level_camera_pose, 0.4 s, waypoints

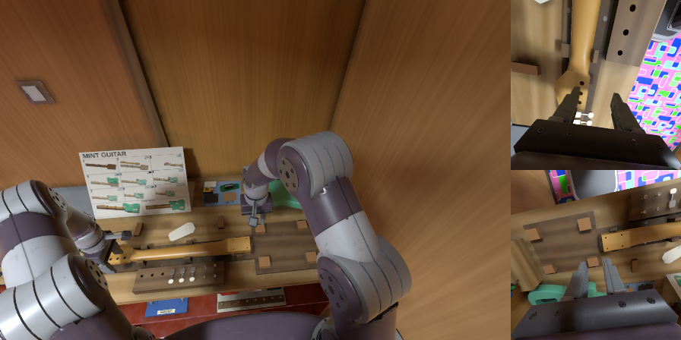R 4 640 412, 0 100 0, -99 0 -10, 30. L -483 748 321, -1 100 0, 10 0 -99, 57. Base. Camera 841, 0 70 72, 100 0 0
R501660353500600500401500490030 L379687330499600500510500401057 B500500500

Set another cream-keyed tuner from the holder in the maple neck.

L416687324500600500510500401057
